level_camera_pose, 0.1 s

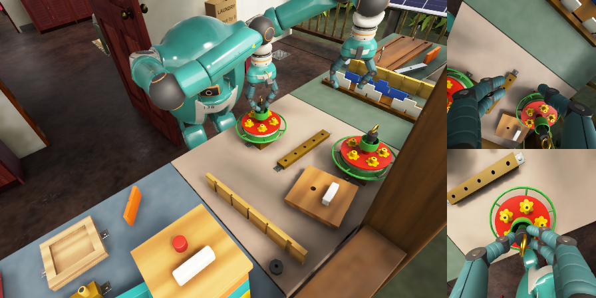R 75 509 710, 1 100 -3, -97 0 -24, 15, tips 0 -16 145, 12 16 146, -12 15 146. L 346 463 719, -1 100 3, 94 2 -33, 53, tips 0 36 145, 12 -35 147, -12 -35 147. Base. Camera 654, -7 70 71, 99 10 0
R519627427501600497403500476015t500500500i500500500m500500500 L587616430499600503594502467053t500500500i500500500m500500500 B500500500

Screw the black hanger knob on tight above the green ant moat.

R519627427501600497400501507000t500517493i500488495m500486495 L587616430499600503594502467054
